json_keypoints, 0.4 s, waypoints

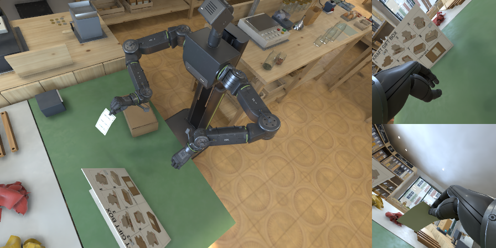R 653 -35 222, 87 1 -48, 48 -3 87, 0, tips 13 38 104, 14 46 105, 5 38 53, -9 36 47, -18 35 43. L 520 326 131, 0 0 -100, -100 8 0, 12, tips 13 -27 104, 18 -51 106, 3 -52 106, -11 -52 102, -23 -54 92. Base. Camera 821 521 1036, -45 -31 -84, -75 64 16
{"right": {"points": [547.5, -36.8, 280.0, 647.7, -34.9, 213.2, 657.4, -35.5, 230.7], "thumb": [12.5, 38.3, 103.8], "index": [13.6, 46.2, 105.2], "middle": [5.4, 37.9, 52.7], "ring": [-8.8, 35.5, 47.4], "little": [-18.3, 34.9, 43.1]}, "left": {"points": [520.0, 326.1, 251.4, 503.7, 327.6, 131.5, 535.8, 324.9, 131.4], "thumb": [12.7, -26.7, 104.1], "index": [17.7, -51.5, 105.6], "middle": [3.2, -51.5, 105.7], "ring": [-10.7, -52.2, 102.4], "little": [-22.9, -53.8, 91.8]}, "base": [0.0, 0.0, 0.000]}

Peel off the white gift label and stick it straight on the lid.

{"right": {"points": [509.4, 64.7, 284.4, 610.7, 74.8, 220.2, 620.0, 74.7, 237.9], "thumb": [13.6, 48.2, 100.1], "index": [15.6, 35.5, 101.2], "middle": [5.4, 37.9, 52.5], "ring": [-9.0, 35.6, 47.2], "little": [-17.7, 34.1, 43.2]}, "left": {"points": [519.8, 326.1, 251.4, 503.7, 327.6, 131.4, 535.6, 325.0, 131.4], "thumb": [12.6, -26.8, 104.1], "index": [17.7, -51.3, 105.5], "middle": [3.2, -51.4, 105.7], "ring": [-10.7, -52.1, 102.4], "little": [-23.0, -53.8, 91.8]}, "base": [0.1, 0.0, 0.000]}
